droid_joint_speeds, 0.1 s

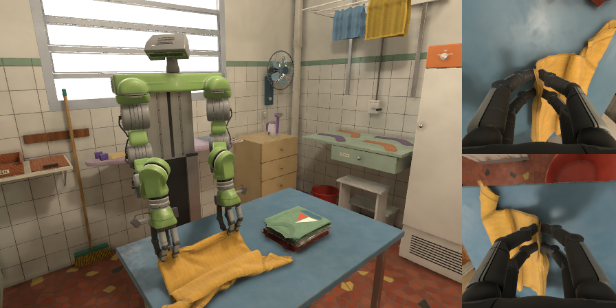R joints 6 7 42 74 58 -143 -137, 578 -243 81, 20 1 -98, -97 -14 -20, 0, tips 18 -7 147, 18 9 147, -18 9 148, -18 -7 148. L joints -26 1 59 55 43 -133 -99, 544 2 76, 19 2 -98, 97 13 20, 0, tips 19 4 147, 18 -12 147, -18 -10 147, -18 6 147. Torso joints 661. Base. Camera 1343 -435 599, -84 47 -26, 49 87 -2

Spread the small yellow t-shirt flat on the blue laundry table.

[-0.02, 0.07, 0.14, 0.14, 0.00, 0.07, -0.02, 1.00, 0.000, 0.000, 0.000, 0.000, 0.000, 0.000, 0.000, 0.000, 0.000, 0.000, 0.000, 0.000, -0.02, 0.00, 0.08, 0.28, -0.31, 0.07, -0.15, 1.00, 0.000, 0.000, 0.000, 0.000, 0.000, 0.000, 0.000, 0.000, 0.000, 0.000, 0.000, 0.000, 0.000, 0.000, 0.000, 0.00]
